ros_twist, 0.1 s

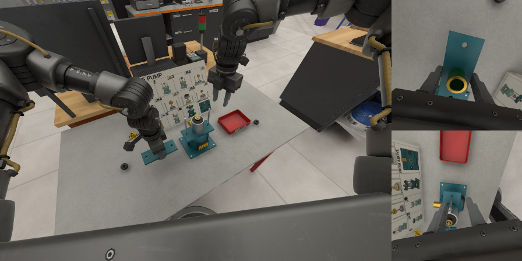R 527 -154 262, 1 -1 -100, -73 -68 0, 38. L 415 118 104, 0 0 -100, 92 40 0, 58. Base. Head -6 53. Camera 125 -8 607, 60 -7 -79, -11 -99 0

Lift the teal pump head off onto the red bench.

right_twist: {linear: {x: -0.056, y: 0.211, z: -0.038}, angular: {x: -0.02, y: 0.04, z: -0.67}}
right_gripper: {position: 0.038}
left_twist: {linear: {x: -0.005, y: 0.002, z: -0.162}, angular: {x: 0.00, y: 0.00, z: 0.00}}
left_gripper: {position: 0.048}
cmd_vel: {linear: {x: 0.000, y: 0.000}, angular: {z: 0.00}}
head: {pan: 0.00, tilt: 0.00}
